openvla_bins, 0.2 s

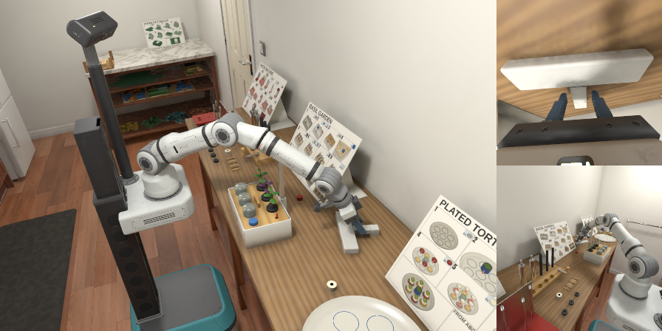R 388 208 1310, 58 71 39, 5 -51 86, 47. Base. Camera 920, -10 -85 -51

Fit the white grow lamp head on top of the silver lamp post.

128 134 132 128 128 128 81 128 128 128
